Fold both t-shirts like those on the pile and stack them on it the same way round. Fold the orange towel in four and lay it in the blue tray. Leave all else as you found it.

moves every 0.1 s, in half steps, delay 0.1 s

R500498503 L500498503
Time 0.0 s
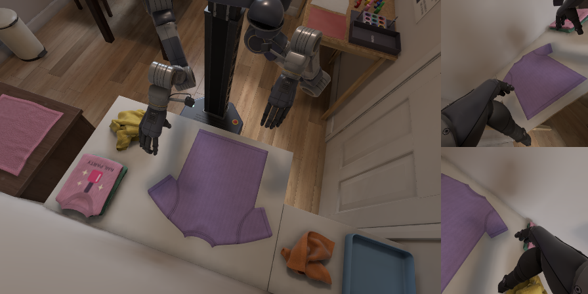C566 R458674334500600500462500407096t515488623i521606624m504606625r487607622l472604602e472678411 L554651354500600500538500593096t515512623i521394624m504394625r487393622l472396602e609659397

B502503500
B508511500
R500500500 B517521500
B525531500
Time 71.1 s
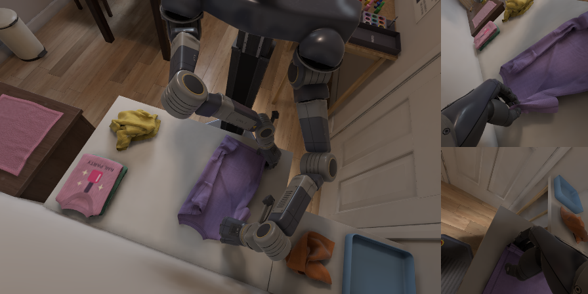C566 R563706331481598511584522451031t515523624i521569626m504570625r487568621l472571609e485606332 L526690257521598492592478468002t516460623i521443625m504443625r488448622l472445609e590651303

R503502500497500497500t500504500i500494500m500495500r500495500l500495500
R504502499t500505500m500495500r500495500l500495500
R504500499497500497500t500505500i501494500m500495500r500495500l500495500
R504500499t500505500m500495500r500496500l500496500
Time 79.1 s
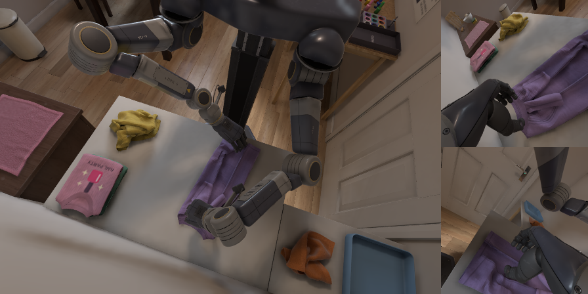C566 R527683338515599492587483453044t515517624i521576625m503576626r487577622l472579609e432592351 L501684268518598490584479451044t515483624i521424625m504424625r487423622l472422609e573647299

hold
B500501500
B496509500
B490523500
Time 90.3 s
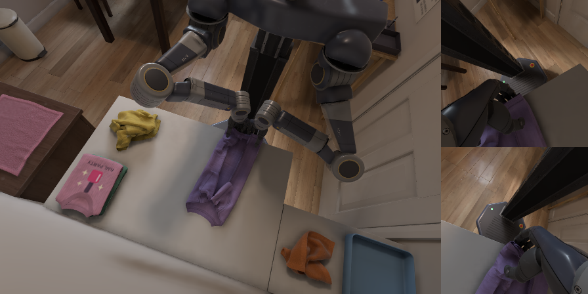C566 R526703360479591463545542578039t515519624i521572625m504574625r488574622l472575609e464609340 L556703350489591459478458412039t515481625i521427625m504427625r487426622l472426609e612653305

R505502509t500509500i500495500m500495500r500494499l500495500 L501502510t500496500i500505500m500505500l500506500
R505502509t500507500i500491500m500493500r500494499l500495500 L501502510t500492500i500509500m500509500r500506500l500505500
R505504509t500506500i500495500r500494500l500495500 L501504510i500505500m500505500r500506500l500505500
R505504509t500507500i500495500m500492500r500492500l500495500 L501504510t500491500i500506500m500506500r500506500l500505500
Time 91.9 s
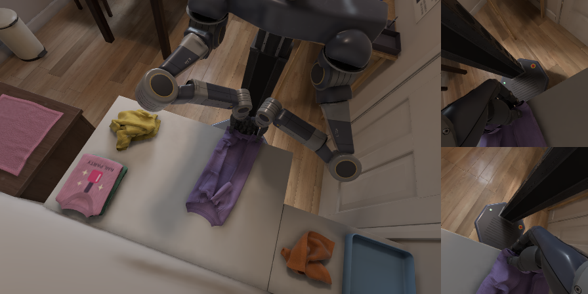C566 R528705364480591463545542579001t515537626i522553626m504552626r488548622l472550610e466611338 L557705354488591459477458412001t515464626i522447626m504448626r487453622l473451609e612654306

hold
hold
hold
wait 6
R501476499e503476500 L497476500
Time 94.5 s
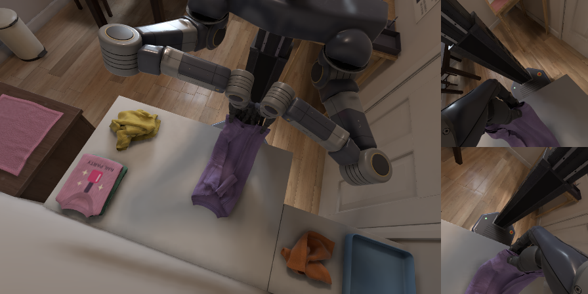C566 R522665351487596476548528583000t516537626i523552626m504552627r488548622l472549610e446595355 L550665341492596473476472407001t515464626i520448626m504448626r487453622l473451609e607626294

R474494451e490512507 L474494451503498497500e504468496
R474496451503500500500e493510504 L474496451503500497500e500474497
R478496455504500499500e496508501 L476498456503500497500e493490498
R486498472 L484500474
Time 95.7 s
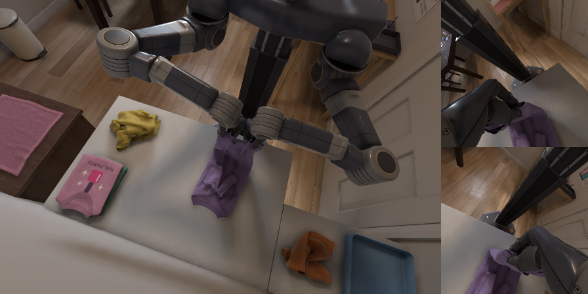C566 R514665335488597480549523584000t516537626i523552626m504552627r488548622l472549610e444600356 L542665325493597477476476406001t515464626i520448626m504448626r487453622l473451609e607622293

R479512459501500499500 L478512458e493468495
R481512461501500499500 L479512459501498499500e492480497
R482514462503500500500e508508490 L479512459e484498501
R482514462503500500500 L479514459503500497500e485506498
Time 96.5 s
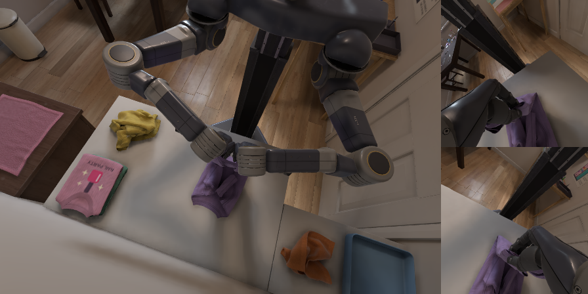C566 R506672318491598485550517585000t516537626i523552626m504552627r488548622l472549610e446607352 L533672306495598483476482405001t515464626i520448626m504448626r487453622l473451609e601621292

R483524467504500499500e515518484 L483524464504500496500
R482526465504500499500e516512485 L482526465504500499500
R483526467504498499500 L482526465504500499500e473504500
R484526468504500499500 L483526464504500499500
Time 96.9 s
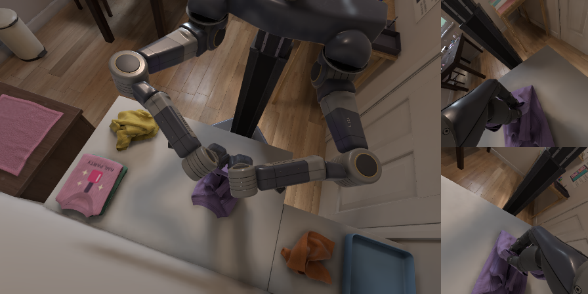C566 R502678310493599489550513586000t516537626i523552626m504552627r488548622l472549610e449610349 L530678298497599487475486404001t515464626i520448626m504448626r487453622l473451609e595623292

R484526468503500497500 L483526464504500499500
R483528469503500497500 L483528467504500499500
R482528468503500497500 L483528467504500499500
R483530469504500499500 L484530468504500499500
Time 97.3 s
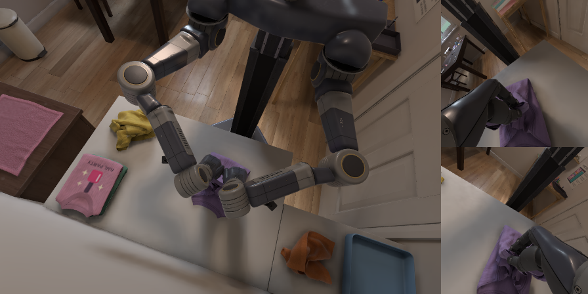C566 R498685303496600492550509586000t516537626i523552626m504552627r488548622l472549610e454616346 L526684290497600491475490404001t515464626i520448626m504448626r487453622l473451609e588626293

R486530470504500499500 L484530468504500499500
R486532470 L484532468504500499500
R487532471503500497500 L486532470504500499500
R487534474504500496500 L484534471504500499500
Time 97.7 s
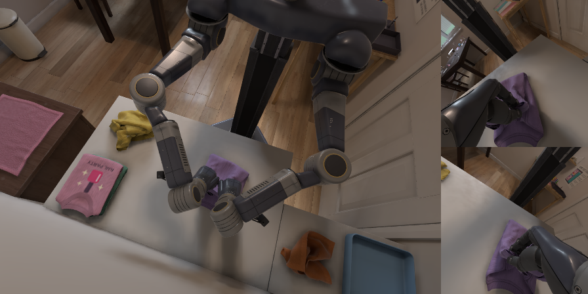C566 R495692296497600495550505586000t516537626i523552626m504552627r488548622l472549610e461622341 L522692283499600495475495403001t515464626i520448626m504448626r487453622l473451609e578629295

R487534474504500496500 L486536472504500499500
R488534478504500499500 L488534475504500499500
R491532481504500499500 L490532477504500499500
R492522488 L494522487
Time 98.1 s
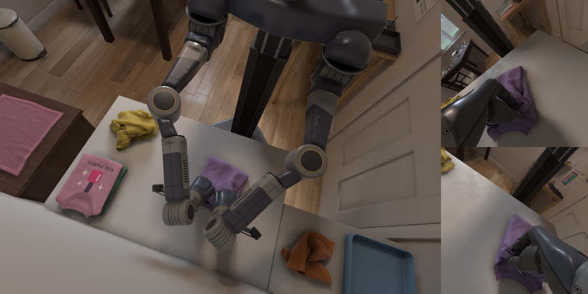C566 R493700290500600500551500586000t516537626i523552626m504552627r488548622l472549610e473628337 L519700277500600499475499403001t515464626i520448626m504448626r487453622l473451609e564631301

L500508497501500499500
hold
R501498504 L503498506
R501498504500500500500
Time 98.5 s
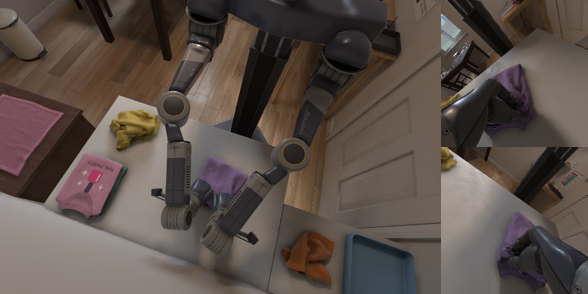C566 R492701289500600500551500586000t516537626i523552626m504552627r488548622l472549610e475629336 L519701276500600500475500403001t515464626i520448626m504448626r487453622l473451609e559632303

hold
hold
hold
L504496504
L507496505
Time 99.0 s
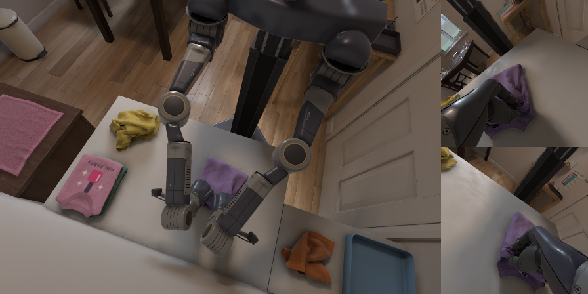C566 R492701289500600500550500586000t516537626i523552626m504552627r488548622l472549610e476629336 L519701276500600500475500403001t515464626i520448626m504448626r487453622l473451609e559632303

R503498506
hold
hold
hold
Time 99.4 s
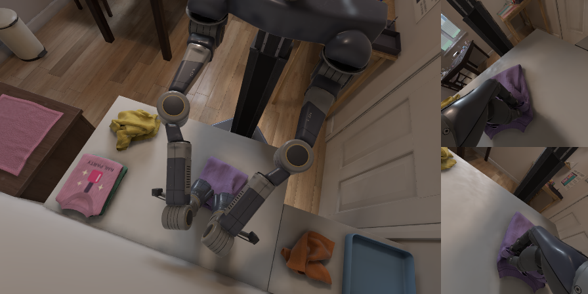C566 R492701289500600500550500586000t516537626i523552626m504552627r488548622l472549610e475629336 L519701276500600500475500403001t515464626i520448626m504448626r487453622l473451609e560632302

hold
L504498504
R499498501499500501500t501516495i498491497m500495497l500501500 L504498502496500501500t501482494i500508497m500504498r500499499l500499500
R494498497493500504500t500509497i498497499m500499498r500505500l499505500 L502498496491500502500t501489496i500501499m500500498r500495500l499495500
R493498495490500507500t500502499i498504500m500504499r500510501l500508500 L499498490487500504500t500497498i500496500m500496499r500493499l499492500
R493498495488500508500t500494499i499507499m500511500r500514500l500514500e480482508 L498498491487500504500t500505498i500489499m500490499r500489500l500487500
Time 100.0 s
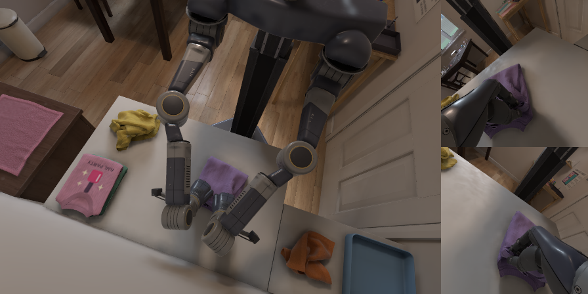C566 R491701288498600497550504586001t515537626i522552626m504553626r488551622l472552609e472628337 L519701275499600496475496403002t515465626i521448626m504446626r487449622l472448609e564631300

R493498493487500506500t500499499m500505500r500506499l499507500 L498498491487498504500t500500499i500494499m500495500l501494500
R493498490487500506500t500490498i500515497m500510499r500510499l500509500 L498498489487498504500t500509499i500486498m500490500r501488500l501489500
R494496487488500508500t500497499i500507499m500502499r500503500l501503500 L495498486487500504500t500504500i500494500m500496500r500494500l500494500
R495496486487500506500t500492500i500508500m500507500r500508500l501508500 L495496486487500504500t500507500i500492500m500493500r500493500l500492500
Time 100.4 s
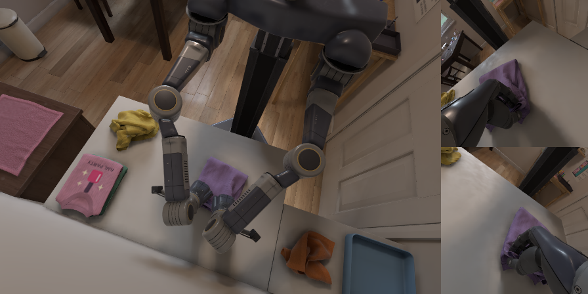C566 R490701285492599488550515585018t515531624i521564624m504564625r487563621l472564610e469625338 L518701271497599486476486404018t515470624i521436625m504436625r488436622l473435609e568630299

R494496487487500506500i500503501 L495496488486500505500l500495500
R495494491488500508500r500504500 L496494490486500505500m500497500
R496488493490500507500t500498500i500502500m500502500r500502500l500502500 L497488494487500504500t500502500i500498500m500498500r500498500l500498500
R497476494491500505500i500501500 L499474496489500502500t500502500m500499500
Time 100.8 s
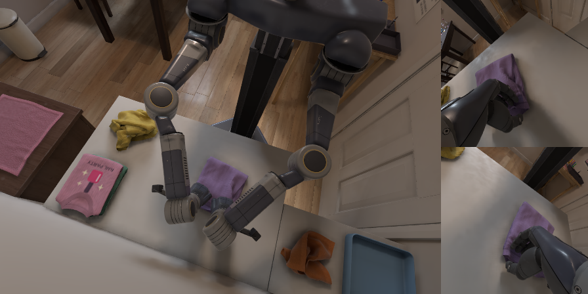C566 R488700282487597479549525584028t515525624i521568625m504569625r487569621l473571610e466622339 L517700268494597476476475406028t515474624i521431625m504431625r487431622l473429609e572629297

R501458501491500505500t500497500i500503500m500503500r500503500l500503500 L501458501489500502500t500503500i500498500m500497500r500497500l500497500e522474488
R506438513488500505500m500502500 L505440514490500504500i500498500m500498500e533466483
R514436530490500504500t500496500i500504500m500503500r500503500l500504500e458448522 L515440519491494502500t500503500i500497500m500497500r500497500l500497500e543472485
R522448553494500503500r500502500 L526462520496482501500e546484488
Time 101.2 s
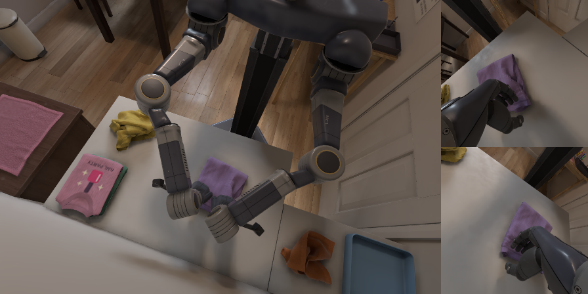C566 R489690283484594471548533581034t515523624i521571625m504571625r487572622l473573610e459613342 L517690268492594468477467408033t515477624i521429625m504429625r487428622l473426609e580623294

R529462568t500496500i500503500m500504500r500504500l500504500 L535482517501474501500t500503500i500498500m500498500r500498500l500498500
R536470572i500502500r500503500 L538490514504470502500
R538476574t500496500i500504500m500504500r500504500l500504500e473474524 L536490513506468500500t501502500i500498500m500498500r500498500l500498500
R539482575 L536490513506468500500
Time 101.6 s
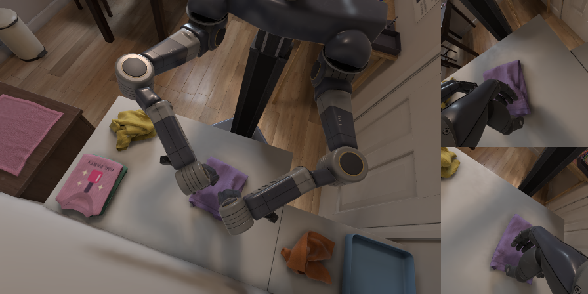C566 R495682297483594470547535581041t515519624i521575625m504575625r487576622l473578610e450606349 L524686272498595467496467406038t514480624i521427625m504426625r487426622l472424609e591623292

R541486574t500496500i500504500m500504500r500504500l500504500 L538490514503470500500t500502500i500498500m500498500r500498500l500498500
R543490574e490488512 L538490514503470500500t500502500
R546498571503498500500t500496500i500503500m500503500r500504500l500503500e498488504 L538490514504470502500t500503500i500498500m500498500r500498500l500498500
R552508566503496500500m500502500e507496493 L536490513504470502500l500498500
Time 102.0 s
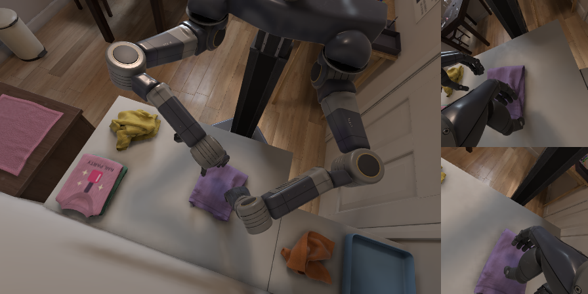C566 R504679313483594470547535581050t515515624i521579625m504580626r487580622l473582610e447603352 L533684275505595470519470406042t515482624i521424625m504424625r487424622l472422609e603624293

R558514561500494500500t501497500i500503500m500503500r500503500l500503500 L536490513503470500500t500502500i500498500m500498500r500498500l500497500
R561522555500494500500 L535490514503470500500l500498500
R561528550501494499500t500497500i500503500m500503500r500503500l500502500 L536490516503470500500t500502500i500498500m500498500r500497500l500498500e546496509
R563532545501494499500r500502500 L538488514504468502500i500498500
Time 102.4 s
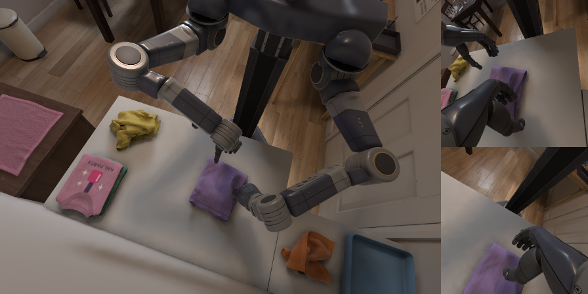C566 R516683325483594470544535583056t515511624i521582625m504583625r487583622l473586610e452605348 L541682278511596474540472413047t515484624i521422625m504422625r487422622l472419609e614624295

R551528535e531516475 L531490510503474500500
R526514520499498499500e516506488 L514496506503488500500
Re501500499
hold
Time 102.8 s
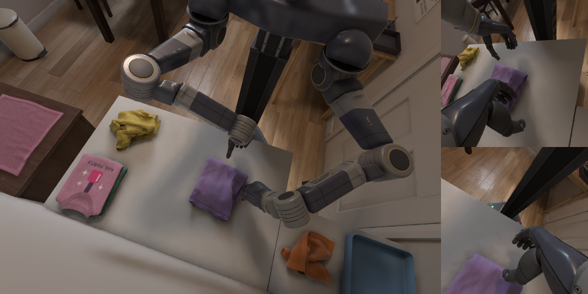C566 R525688331484594469542534584059t515509624i521584625m504584625r487585622l473587610e456607344 L546680279513597478552475419049t515485624i521421625m504421625r487420622l472418609e619624297

hold
L500498503
hold
R500500500 L500498500
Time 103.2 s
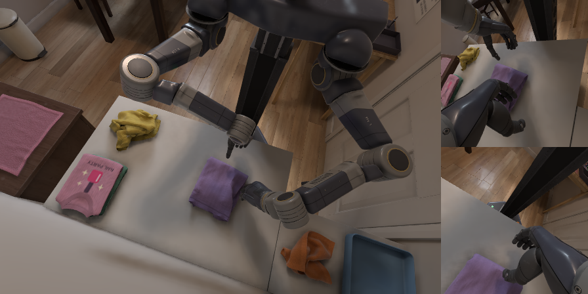C566 R525688331485594469542534584060t515509624i521584625m504584625r487585622l473587610e456607344 L546680279514597478552474419049t515485624i521421625m504421625r487420622l472418609e619623297

R499500499
hold
hold
hold
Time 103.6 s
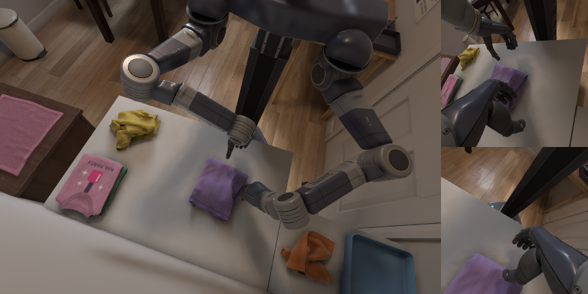C566 R525688331485594469542534584060t515509624i521584625m504584625r487585622l473587610e456607344 L546680279514597478552474419049t515485624i521421625m504421625r487420622l472418609e619623296

R493500477506500497500t500501500i500499500m500499500r500499500l500499500
R485500451513498494500r500497500l500497500
R481502444517498492500t500506500i500497500e507528493
R481502444517500492500t500504500i500497500m500497500r500497500e515522489
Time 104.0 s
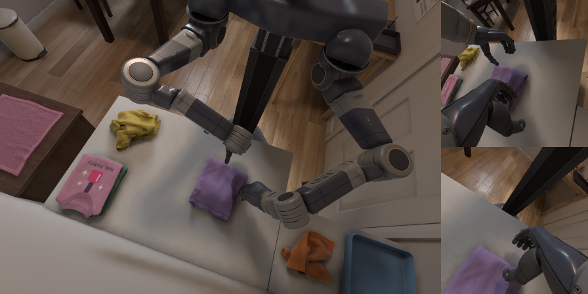C566 R522688323489597477542525587057t515511624i521583625m504583625r487583622l473584610e456611344 L546680279514597478552474419049t515485624i521421625m504421625r487420622l472418609e619624296

R481504444519500491500t500503500m500498500r500497500l500498499e518528487
R481506444520498490500t500507500i500496500m500497500r500496500l500496500e528530483
R483512448522498488500t500501500i500499500m500499500
R482518454522500488500t500504500i500497500m500498500r500497500l500498500
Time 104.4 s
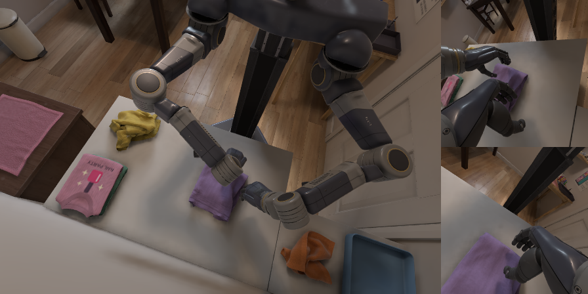C566 R519690311497600493543508590047t515517624i521579625m504581626r487578622l473580609e462617340 L546680279514597478552474419049t515485624i521421625m504421625r487420622l472418609e619623296

R485530465516500494500t499500500m500496500
R490542477507500496500t500502500m500499500
R492550488501500499500t501507499i500496500m500498499
R493552495500500500500t500499500i500499500m500498500e522526494
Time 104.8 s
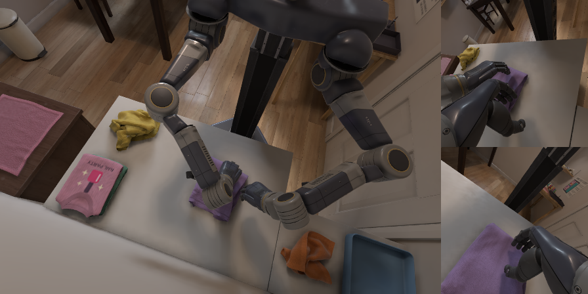C566 R517699305501600502543498590042t515520624i521576625m504578625r487577622l473579609e469626338 L546680279514597478552474419049t515485624i521421625m504421625r487420622l472418609e619624296

R497538500
R499522501m500499500
R499514501
R500512506
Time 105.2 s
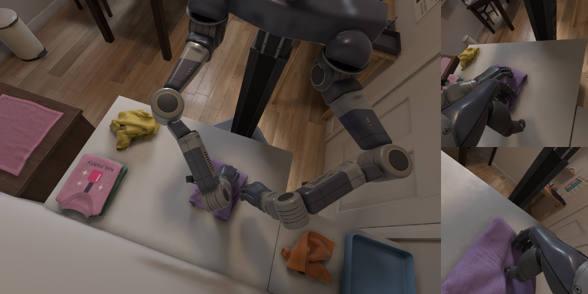C566 R516705305501600502543498590043t515518624i521576625m504576625r487577622l473579609e471628338 L546680279514597478552474419049t515485624i521421625m504421625r487420622l472418609e619624296

R507506523
R515502540
R519502550
R519502553t501502500e480496508
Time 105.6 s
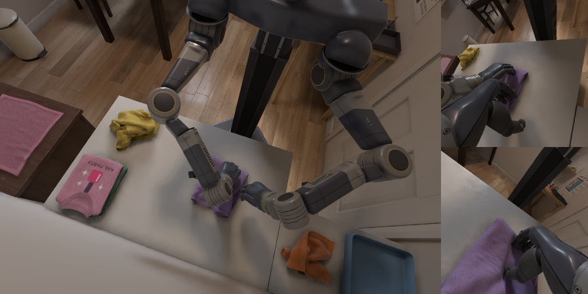C566 R519706311501600501543499590045t514515624i521576625m504576625r487576622l473579609e466629340 L546680279514597478552474419049t515485624i521421625m504421625r487420622l472418609e619624296

R519502553i500501500
R519500553
R520500552t501503500
R519502550
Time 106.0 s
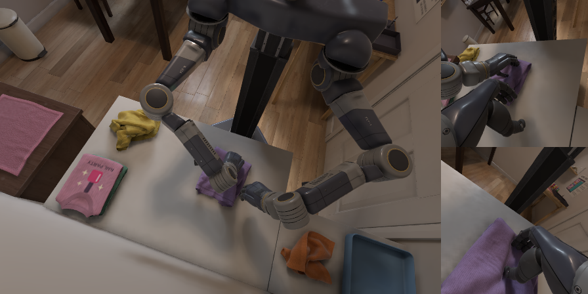C566 R523706321501600501543499590045t515516624i521576625m504576625r487576622l473579609e462628342 L546680279514597478552475419049t515485624i521421625m504421625r487420622l472418609e619624296

R517502552t501503500e491504505
R519502553t501504500e491500505
R520500552e490500507
R519502553e496506504
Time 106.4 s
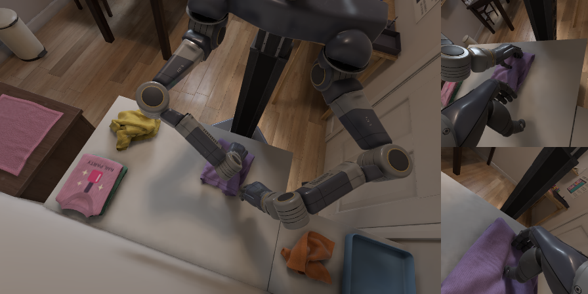C566 R527706332501600501543499590044t515517624i521576625m504576625r487576622l473579609e459628343 L546680279514597478552474419049t515485624i521421625m504421625r487420622l472418609e619624296

R517502552e496506504
R517500552e496504504
R519502553e497504503
R519502553
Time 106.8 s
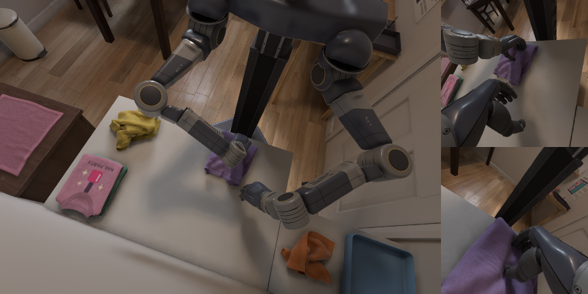C566 R531706342501600501543499590044t515517624i521576625m504576625r487576622l473579609e458628344 L546680279514597478552474419049t515485624i521421625m504421625r487420622l472418609e619624296

R519500550
R518498549t500501500i500502500m500502500r500503500l499502500
R511480533497500503500t500499500
R505462517491500505500t500497500i500504500m500504500r500504500l500503500e499462493
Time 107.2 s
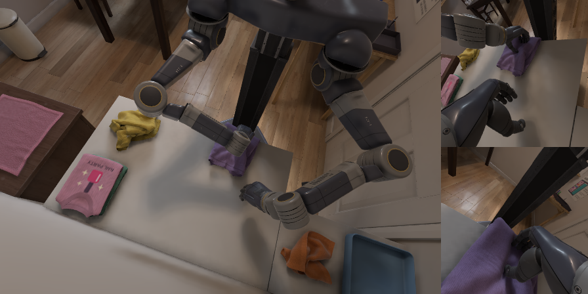C566 R534704351500600500543500590045t515517625i521578625m504577625r487579621l472581609e458628344 L546680279514597478552474419049t515485624i521421625m504421625r487420622l472418609e619624296

R505466514487500506500t500494500i500504500m500505500r500504500l500504500
R509484522487500506500t500496500m500503500l500502500
R511494530486500505500t500493500i500506500m500506500r500506500l501502500
R512496537484500506500t500496500i500503500m500503500r500503500l500503500
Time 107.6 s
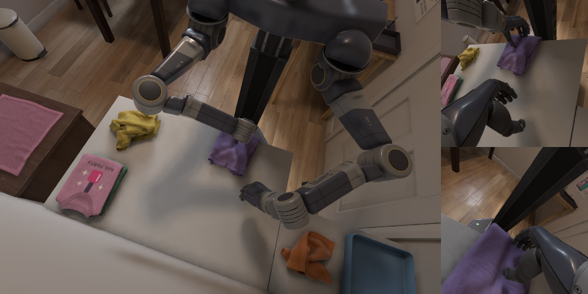C566 R536700355495599490543511590056t515512625i521583625m504583625r487583622l473584609e459621342 L546680279514597478552474419049t515485624i521421625m504421625r487420622l472418609e619624296

R512498537485500508500t500492500i500507500m500507500r500507500l500506500
R513500532485500508500t500496500i500503500m500503500r500503500e532476482
R511500527483498508500t500492500i500508500m500508500r500508500l500505499
R510504523480498508500t500496500i500504500m500504500r500504500l500504499
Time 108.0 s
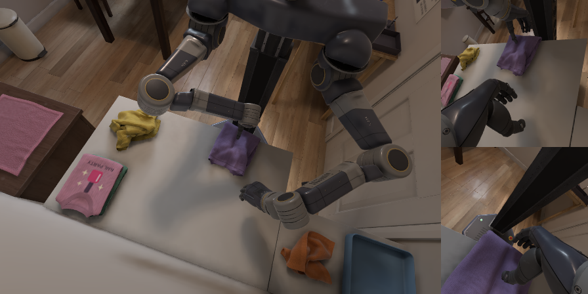C566 R538699361489597478541525588070t515504625i521590625m504589625r487590622l472591609e466616338 L546680279514597478552474419049t515485624i521421625m504421625r487420622l472418609e619624296

R508510520478498509500t500492500i500508500m500508500r500508500l500507497
R506516516481498509500t500496500i500504500m500504500r500504500l500504498
R504526510485498508500t500494500i500506500m500506500r500506500l500505498
R501532507488500505500i500503500e533506489
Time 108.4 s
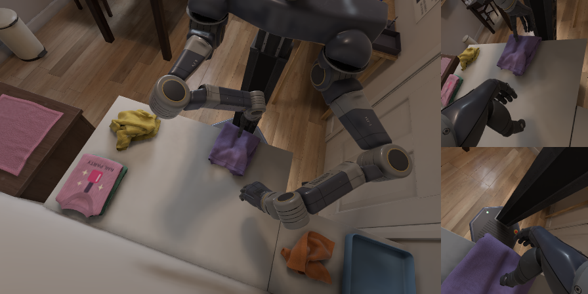C566 R540703363483592464538540584085t515497625i521597625m504597625r487597622l472597606e476614334 L546680279514597478552474419049t515485624i521421625m504421625r487420622l472418609e619624296

R500522506
R498508504
hold
hold
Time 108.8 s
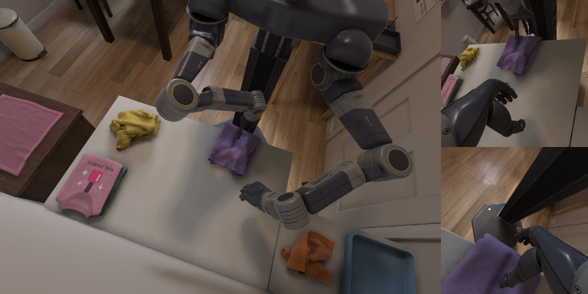C566 R540706364483591462537542583090t515494625i521599625m504599625r487600622l472599605e479614334 L546680279514597478552474419049t515485624i521421625m504421625r487420622l472418609e619624296

hold
hold
R491502487
R482504471r500499500
R480504464t500504501i500497501m500498500
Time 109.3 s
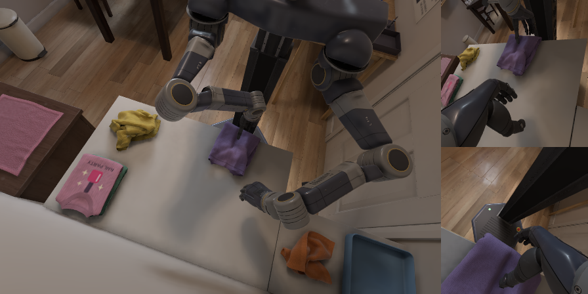C566 R539706361483591462537542583090t515494625i521599625m504599625r487600622l472599605e476614335 L546680279514597478552475419049t515485624i521421625m504421625r487420622l472418609e619624296

R484500468t500502500i500497500m500497500r500497500l500498501
R490490477t500501500i500499500m500499500r500497500l500497501
R492480485t500505501i500498500m500499500r500495500l500495502e491478505
R496476490t500503499i500496499m500495500r500495500l500498501e493476504
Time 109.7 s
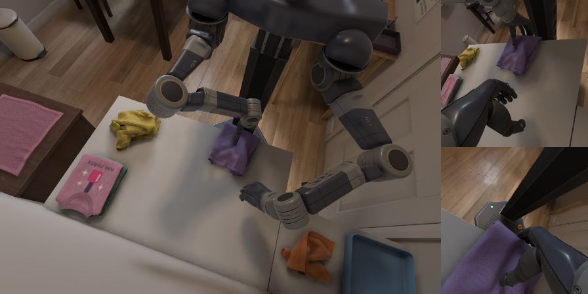C566 R535705355483591462538542583085t515497625i521597626m504597625r487597622l473596606e472612336 L546680279514597478552474419049t515485624i521421625m504421625r487420622l472418609e619624296

R497478494i500496500l500498501
R497486497t500500499i500497500m500496500l500498501
Rm500499500r500497500l500496502
Rt500505501i500496500m500498500r500494500l500494502
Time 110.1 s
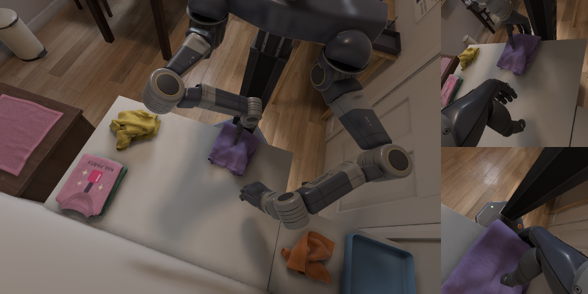C566 R535702353483591462537542583077t515500624i521592626m504592625r487592622l473594608e470609337 L546680279514597478552474419049t515485624i521421625m504421625r487420622l472418609e619624296

Rt500504500i500498500m500497500r500497500l500498501
Rt500504500i500497500m500496500r500498500l500499500
R500498503t500502500
Ri500499500m500499500r500496500l500496500
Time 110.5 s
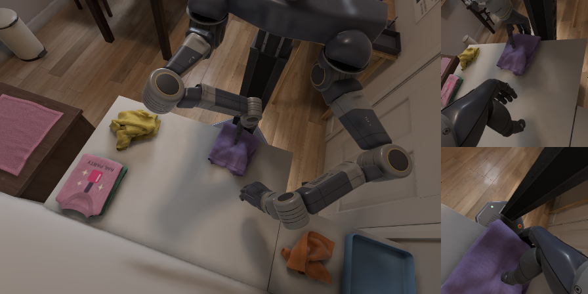C566 R535702353483591462537542583069t515504625i521589626m504589625r487588622l473590609e470609337 L546680279514597478552474419049t515485624i521421625m504421625r487420622l472418609e619624296

Rt500506500i500497500m500498500r500495500l500496500
Rt500500499i500500499m500499500r500498500l500498500
Rt500504500i500497500m500498500r500498500l500498500
Rt500498500i500501500m500501500r500504500l500504500
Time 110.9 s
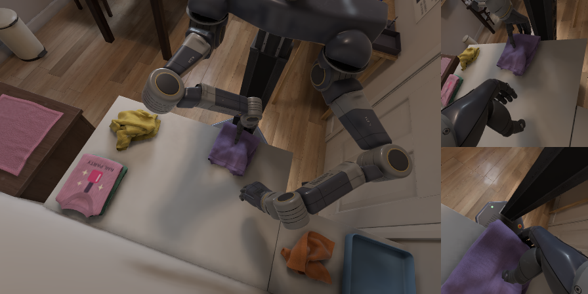C566 R535701353483591462537542583063t515508624i521586625m504587625r487584622l473586609e470609337 L546680279514597478552474419049t515485624i521421625m504421625r487420622l472418609e619624296

R500500503t500503500i500496500m500497500r500499500l499500500
R501502504t500504500i500497500m500499500r500496500l500496500
R502504509t500502500i500497500m500497500r500497500l500496500
R504504510t500504500i500495500m500495500r500496500l500497500
R504502510t500504500i500495500r500495500l500495500
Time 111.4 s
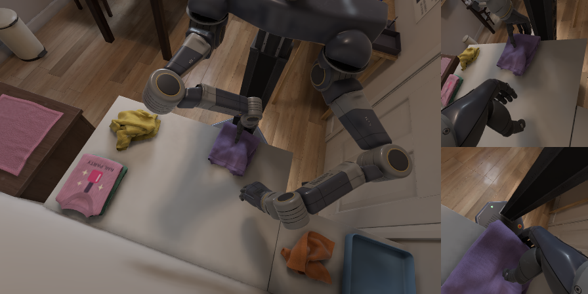C566 R535702354483591462538542583058t515511625i521583625m504584625r487582622l473584609e471610336 L546680279514597478552474419049t515485624i521421625m504421625r487420622l472418609e619624296

R502502511i500495500m500495500r500495500l500495500
R502504511t500507500i500495500m500495500r500495500l500495500
R502504509t500504500i500495500m500495500r500495500l500495500
R502504509t500507500i500492500m500492500r500495500l500495500
